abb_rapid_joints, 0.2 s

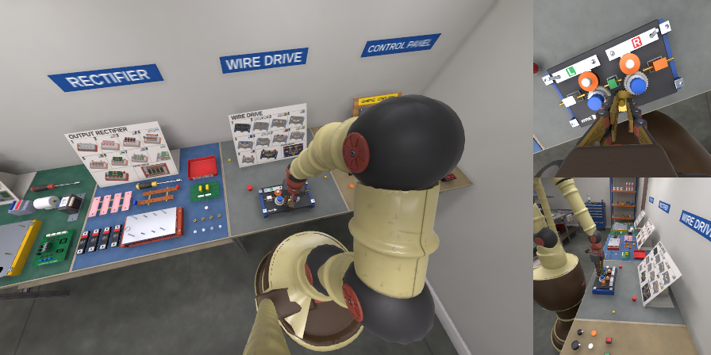R joints 2 -12 45 124 1 23 19, 343 -8 930, 0 0 -100, -35 -94 0, 15. Torso joints 254. Base. Camera 41 176 1730, 50 -12 -86, -23 -97 0
MoveAbsJ [1.8,-12.4,44.7,124.3,0.5,23.1,18.5], vmax, fine, tool0;
g_MoveTo 15.5;
Set_torso [254.2];
Set_base [0.0,0.0,0.0];

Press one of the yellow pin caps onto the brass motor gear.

MoveAbsJ [1.8,-12.4,44.6,124.3,0.5,23.2,18.5], vmax, fine, tool0;
g_MoveTo 23.1;
